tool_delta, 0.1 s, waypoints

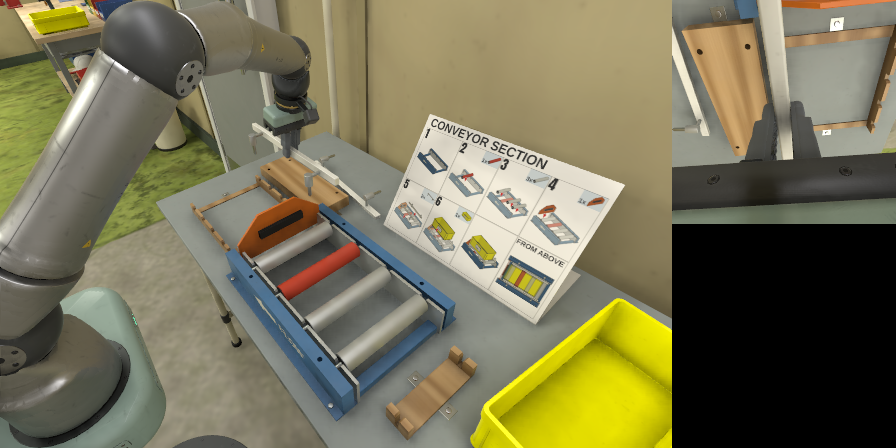R -137 434 786, -16 98 14, -79 -4 -62, 11. Base. Camera 657, -4 65 76, 100 6 0

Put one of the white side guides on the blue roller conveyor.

R565545487497500502489 B500500500
